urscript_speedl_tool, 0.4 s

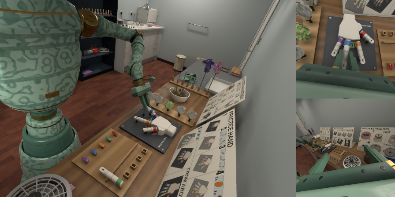R -404 211 183, 97 20 13, 14 -5 -99, 110. L 81 484 691, 46 80 -38, -64 1 -77, 17. Base. Camera 572, 9 53 84, 98 -18 0

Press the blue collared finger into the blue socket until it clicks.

speedl(in_tool([0.000, 0.000, 0.000, 0.00, 0.00, 0.00]), a=5) # right
rq_move(0) # right
speedl(in_tool([-0.001, 0.000, 0.002, 0.00, 0.00, 0.00]), a=5) # left
rq_move(255) # left
set_base([0.000, 0.000, 0.000])
